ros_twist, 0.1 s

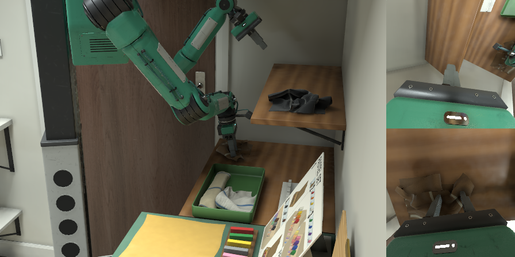R 518 103 823, 20 -5 -98, -30 -95 -1, 48. L 626 121 1234, 63 -24 -74, -70 23 -68, 0. Base. Camera 113 -1744 1629, 12 93 -35, 99 -13 -1

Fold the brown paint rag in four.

right_twist: {linear: {x: -0.006, y: -0.004, z: -0.016}, angular: {x: 0.06, y: -0.01, z: 0.00}}
right_gripper: {position: 0.048}
left_twist: {linear: {x: 0.000, y: 0.000, z: 0.000}, angular: {x: 0.00, y: 0.00, z: 0.00}}
left_gripper: {position: 0.004}
cmd_vel: {linear: {x: 0.000, y: 0.000}, angular: {z: 0.00}}
